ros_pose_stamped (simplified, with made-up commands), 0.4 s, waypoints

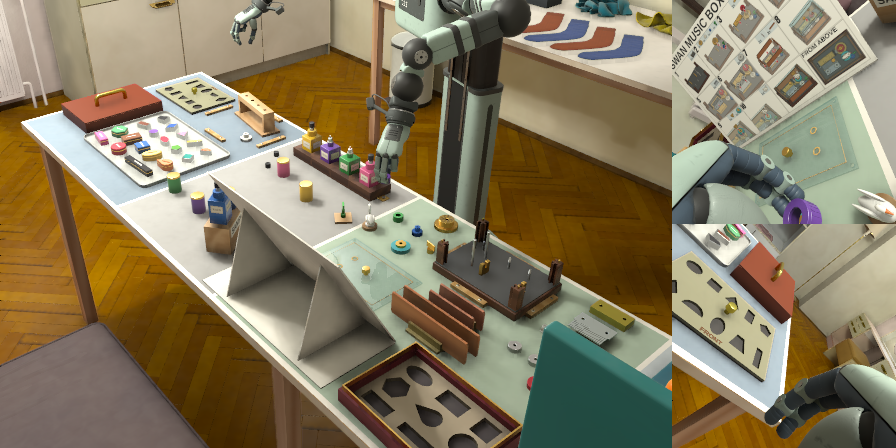R 473 -485 117, 9 -2 -100, 99 -8 9, 24, tips 12 21 105, 20 57 106, 5 58 106, -8 34 55. L 485 529 137, 0 0 -100, -72 -70 0, 17, tips 12 -25 104, 20 -54 105, 6 -54 105, -8 -36 47. Base. Camera 1173 1754 942, -35 -75 -56, -91 42 0
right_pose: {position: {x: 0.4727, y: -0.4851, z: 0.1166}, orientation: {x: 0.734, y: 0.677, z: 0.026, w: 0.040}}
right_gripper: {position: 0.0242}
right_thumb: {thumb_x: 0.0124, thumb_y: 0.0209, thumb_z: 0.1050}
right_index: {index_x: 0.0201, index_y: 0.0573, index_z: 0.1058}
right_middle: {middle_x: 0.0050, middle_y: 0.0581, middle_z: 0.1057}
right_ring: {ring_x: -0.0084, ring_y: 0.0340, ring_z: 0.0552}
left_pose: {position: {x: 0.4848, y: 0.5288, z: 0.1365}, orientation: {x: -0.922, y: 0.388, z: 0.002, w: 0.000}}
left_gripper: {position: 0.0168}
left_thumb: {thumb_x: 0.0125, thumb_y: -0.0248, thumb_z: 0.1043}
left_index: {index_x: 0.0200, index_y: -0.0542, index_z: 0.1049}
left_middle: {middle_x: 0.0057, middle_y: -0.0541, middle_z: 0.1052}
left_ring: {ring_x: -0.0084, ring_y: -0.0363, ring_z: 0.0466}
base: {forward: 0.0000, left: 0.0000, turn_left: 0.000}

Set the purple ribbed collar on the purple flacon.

right_pose: {position: {x: 0.4730, y: -0.4856, z: 0.1162}, orientation: {x: 0.734, y: 0.677, z: 0.027, w: 0.040}}
right_gripper: {position: 0.0246}
right_thumb: {thumb_x: 0.0125, thumb_y: 0.0207, thumb_z: 0.1050}
right_middle: {middle_x: 0.0049, middle_y: 0.0585, middle_z: 0.1057}
right_ring: {ring_x: -0.0084, ring_y: 0.0338, ring_z: 0.0549}
left_pose: {position: {x: 0.4833, y: 0.4137, z: 0.1491}, orientation: {x: -0.985, y: 0.171, z: 0.001, w: 0.000}}
left_gripper: {position: 0.0028}
left_thumb: {thumb_x: 0.0131, thumb_y: -0.0408, thumb_z: 0.0993}
left_index: {index_x: 0.0188, index_y: -0.0471, index_z: 0.1029}
left_middle: {middle_x: 0.0053, middle_y: -0.0450, middle_z: 0.1013}
left_ring: {ring_x: -0.0084, ring_y: -0.0359, ring_z: 0.0470}
